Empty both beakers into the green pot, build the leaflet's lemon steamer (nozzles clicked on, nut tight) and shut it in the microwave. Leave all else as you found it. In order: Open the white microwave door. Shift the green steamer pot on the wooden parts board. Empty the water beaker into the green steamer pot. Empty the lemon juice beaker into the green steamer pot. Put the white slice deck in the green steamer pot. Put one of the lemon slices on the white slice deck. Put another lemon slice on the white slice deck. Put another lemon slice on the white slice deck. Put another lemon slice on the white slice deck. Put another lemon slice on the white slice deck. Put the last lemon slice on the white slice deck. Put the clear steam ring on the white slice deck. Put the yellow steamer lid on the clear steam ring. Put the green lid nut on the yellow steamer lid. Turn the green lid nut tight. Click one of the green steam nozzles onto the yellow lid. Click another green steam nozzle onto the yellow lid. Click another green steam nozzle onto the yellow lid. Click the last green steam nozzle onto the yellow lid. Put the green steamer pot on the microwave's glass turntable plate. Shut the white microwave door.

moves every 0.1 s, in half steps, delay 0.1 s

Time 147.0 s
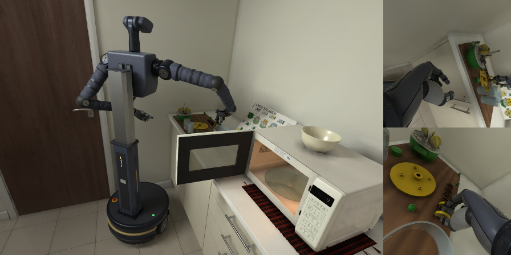C525 R568667626495599511464488593007t515536625i524558626m506558626r490540566l479539559e545570555 L427666638591518464478447418010t515470624i515436625m506456574r490460566l478461559e322621583

Rt500506500i500494500m500494500
Rt500504499i500498499m500498499
Rt501508497i499497498m500497498r500500498l500500499
Rt501513495i498496498m499496497r500500497l500500497
Ri499495498
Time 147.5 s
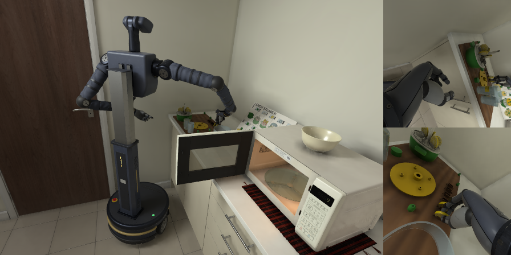C525 R568667626495599511464488593003t515538625i524556625m507556625r490540565l479540559e545570555 L427666638591518464478447418010t515470624i515436625m506456574r490460566l478461559e322621583

R500496500t501512496i499493498m499494497r500500497
R498486501r500500497l501501498
R495466503502498499500l501501498
R486446508501498497500r500500497l501501498
R473430512500496496500l500500498
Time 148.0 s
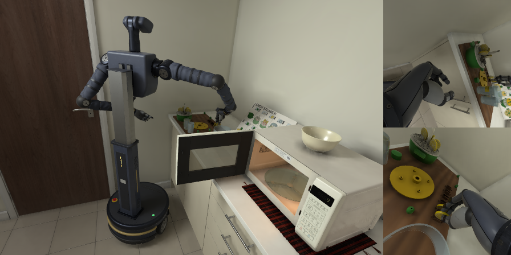C525 R567661627496599511463488592002t515539624i524556626m506556625r490540560l479541554e545564553 L427666638591518464478447418010t515470624i515436625m506456574r490460566l478461559e322621583

R458418518502492495500r500501497l500500498
R447414519503490494500
R443414521502488492500r500501498l500501498
R439426526502486492500
R427446530502486492500
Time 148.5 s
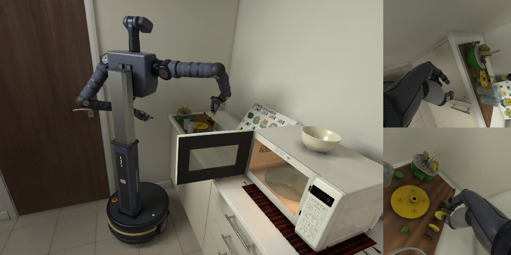C525 R555640632502599513455490589002t515539624i524556626m506556625r490541557l478541552e543549549 L427666638591518464478447418010t515470624i515436625m506456574r490460566l478461559e322621583

R416468533503484489500r500501499
R407488538507482487500
R405498539507480487500
R409500537505480488500
R411500536505482488500
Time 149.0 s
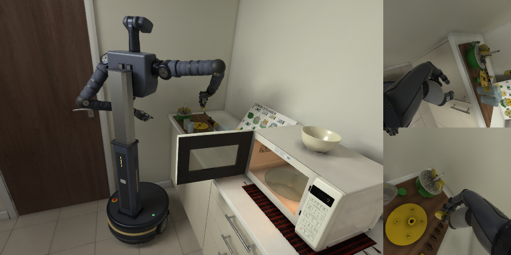C525 R532635642511598518440492580002t515539624i524556626m506556625r490542556l478541551e543545549 L427666638591518464478447418010t515470624i515436625m506456574r490460566l478461559e322621583

R409502537508482489500
R408502535508482489500
R406500536510482488500
R405500539511482487500
R408504540509482486500
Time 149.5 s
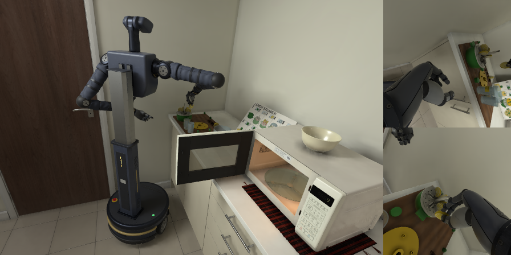C525 R507635652517595527426494567002t515539624i524556626m506556625r490542556l478541551e545564553 L427666638591518464478447418010t515470624i515436625m506456574r490460566l478461559e322621583

R413510537507482487500
R432528529507486492500
R456548519506490494500
R479550507
R493538499i498493497m500494498r499501499
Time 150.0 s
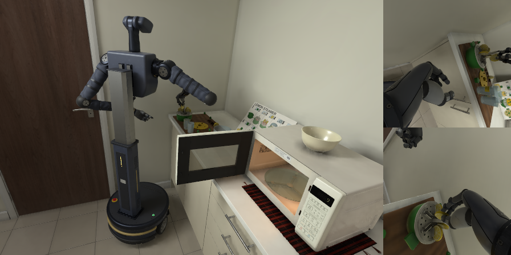C525 R489642660522591535418498557002t515539624i524556626m506556625r490542556l478541551e538596562 L427666639591518464478447418010t515470624i515436625m506456574r490460566l478461559e322621583

R501522497
hold
hold
hold
R498502501500502500500e492512498
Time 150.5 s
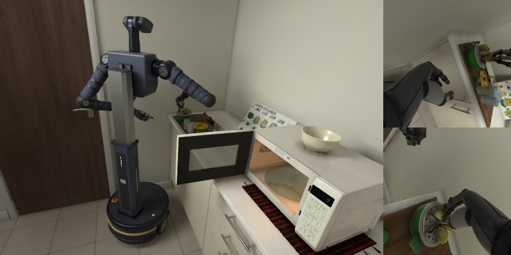C525 R489646660521591535418497557002t515539624i524556625m506556626r489543556l478542551e536598561 L427666639591518464478447418010t515470624i515436625m506456574r490460566l478461559e322621583

R498508501501504502500e491514496
R500512500
R500516500500502500500
R500518500
R499518498
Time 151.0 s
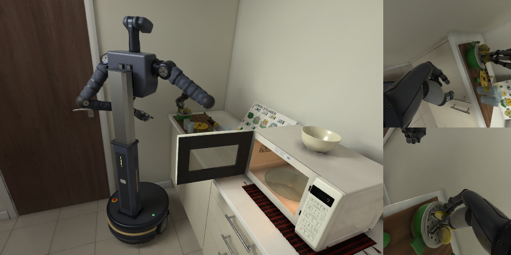C525 R489649660522591535419497559002t515539624i524556625m506556626r489543556l478542551e535601561 L427666638591518464478447418010t515470624i515436625m506456574r490460566l478461559e322621583

R500512500
R500508500
R500506500
hold
hold
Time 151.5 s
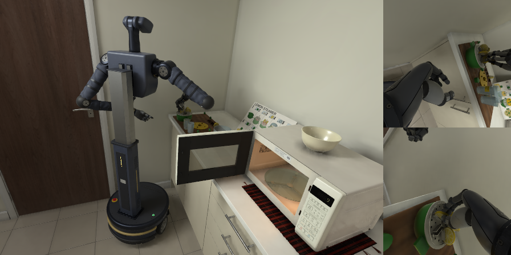C525 R489652660522591535419496559002t515539624i524555625m506556626r489543556l478542551e534602560 L427666638591518464478447418010t515470624i515436625m506456574r490460566l478461559e322621583

R500500500t502509497i499495498m500496498
Rt501503499i500498499m500498499
Rt500499500i500501500m500501500
Rt500498500i500502500m500502500
Rt500497500i500503500m500504500
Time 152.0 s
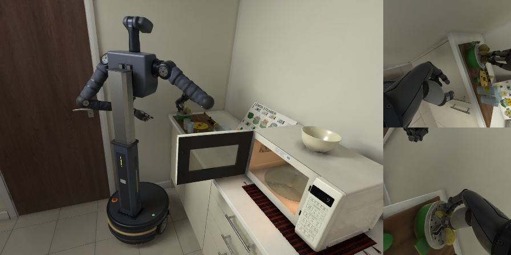C525 R489652660522591535419497559005t515537625i524557625m506557626r489543556l478542551e534602560 L427666638591518464478447418010t515470624i515436625m506456574r490460566l478461559e322621583

Rt500496500i500504500m500505500
Rt500496500m500503500r500498504l500500503
Rr500499504l500499503
Rr500498507l501498506
R500492500
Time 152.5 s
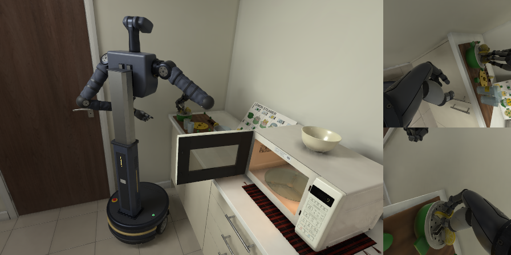C525 R489652660522591535419497559014t515532625i524561625m506561626r490541559l478541554e534602560 L427666638591518464478447418010t515470624i515436625m506456574r490460566l478461559e322621583

R500482500r500500504l500500503
R508468498r500500502l500500502
R520460494498504501500r500500502
R544466485494510506500l501499502
R569480477491514509500r500500502
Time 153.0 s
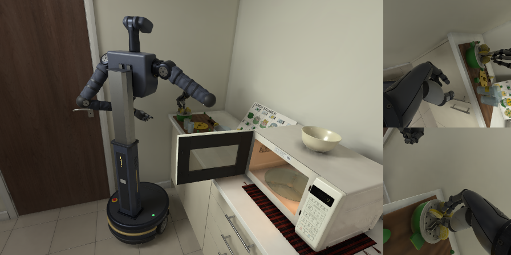C525 R492645659522592533421497561014t515532625i524561625m506561626r490541565l478540558e536598560 L427666639591518464478447418010t515470624i515436625m506456574r490460566l478461559e322621583

R589492471490516512500
R598498468490518512500
R603498468490520512500
R601498469491520514500
R598504471491520514500
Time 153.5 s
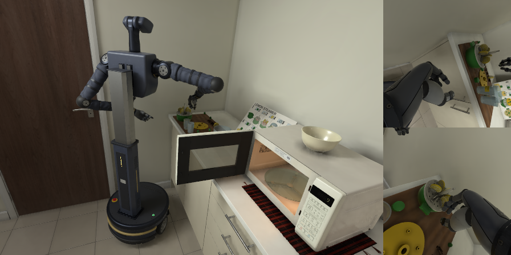C525 R519643649515597521434494575014t515532625i524561625m506561626r490541566l479539560e545564552 L427666638591518464478447418010t515470624i515436625m506456574r490460566l478461559e322621583

R598510471493520513500
R597522469493518513500
R597532469494518514500
R594540468494518514500
R592542469496518514500
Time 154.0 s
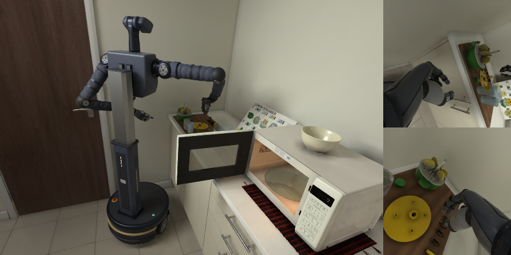C525 R543649642506599514448491585014t515532625i524561625m506561626r490541566l479539560e545557553 L427666639591518464478447418010t515470624i515436625m506456574r490460566l478461559e322621583

R589544471495518512500
R585540473495518512500
R566532479496514509500
R544520485497508506500
R521510493
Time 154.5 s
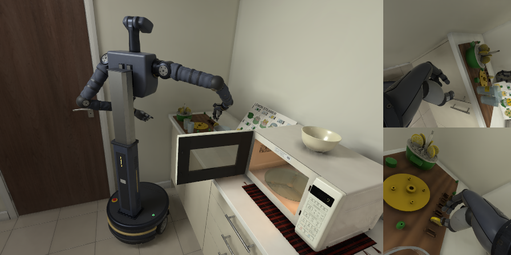C525 R564659634497599510462489592014t515532625i524561625m506561626r490541566l479539560e544569553 L427666638591518464478447418010t515470624i515436625m506456574r490460566l478461559e322621583

hold
R497500499
hold
hold
R500506500500502500500
